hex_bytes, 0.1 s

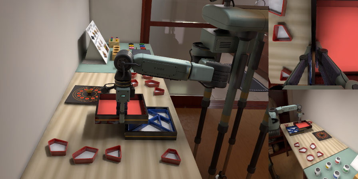R -29 522 829, -1 100 -1, -7 1 100, 9. Base. Camera 621, 2 43 90, 100 -4 0

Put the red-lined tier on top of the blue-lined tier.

6FF7CB802800800800FFC800800800
